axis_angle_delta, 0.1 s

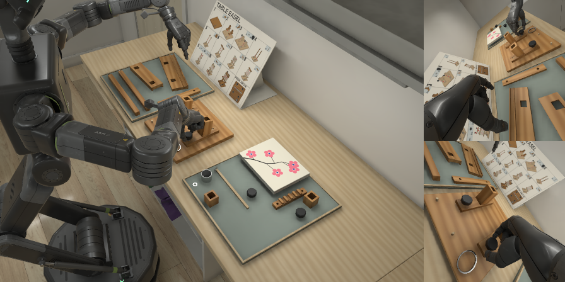R 441 -66 929, 0 -2 -100, 69 73 -1, 20, tips 17 22 124, 15 70 125, 6 45 70, -10 41 63, -21 40 56. L 504 343 1013, 0 0 -100, -50 87 0, 56, tips 15 2 124, 15 -95 125, 6 -44 74, -10 -40 66, -22 -39 60. Base. Camera 237 -1059 1887, 20 68 -70, 96 -28 0

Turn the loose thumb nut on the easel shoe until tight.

right position: 0.0 0.0 0.0; rotation: -0.91 -0.12 -0.40 0.1; gripper: 1.9; thumb: -1.3 0.2 0.0; index: 1.3 -0.1 0.0; middle: 0.0 0.0 0.0; ring: 0.0 0.0 0.0; little: 0.0 0.0 0.0
left position: 0.0 0.0 0.0; gripper: 5.6; thumb: 0.1 0.0 0.0; index: 0.0 -0.1 0.0; middle: 0.0 0.0 0.1; ring: 0.0 0.0 0.0; little: 0.1 0.0 0.0
base: 0.0 0.0 0.0
